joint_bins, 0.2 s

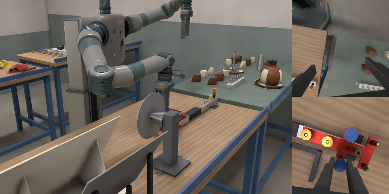R joints 61 57 -67 123 -104 97 71, 491 -303 91, 0 0 -100, -16 -99 0, 29. L joints 112 68 -83 121 -68 109 -123, 447 376 370, 0 0 -100, 0 100 0, 128. Torso joints 767. Base. Camera 830 -1605 648, -30 89 -33, 95 31 -1

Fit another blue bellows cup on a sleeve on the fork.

128 128 128 128 128 128 127 102 128 128 128 128 128 128 128 255 128 128 128 128
